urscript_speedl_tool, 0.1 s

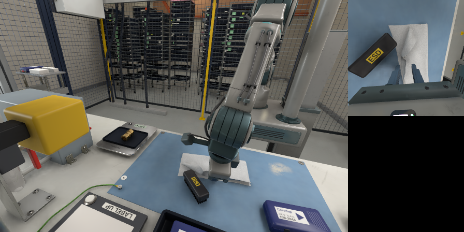R 131 353 367, 7 91 41, 21 -41 89, 30. Camera 379, 1 42 91, 100 -2 0

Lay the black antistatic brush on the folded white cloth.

speedl(in_tool([0.000, 0.000, 0.000, 0.00, 0.00, 0.00]), a=5)
rq_move(185)
